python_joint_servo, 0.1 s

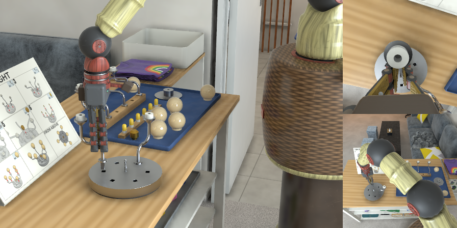R joints -24 47 23 69 0 41 24, 670 286 972, 0 0 -100, 1 -100 0, 8. Torso joints 411. Base. Camera 436 1673 1602, 3 -93 -36, -100 -3 0
arm.servo_j([-0.419, 0.812, 0.402, 1.198, 0.001, 0.723, 0.411])
arm.gripper.move(0.008)
torso.move(0.411)
base.move(0.000, 0.000, 0.000)

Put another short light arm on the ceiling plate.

arm.servo_j([-0.418, 0.816, 0.403, 1.196, 0.001, 0.719, 0.411])
arm.gripper.move(0.000)
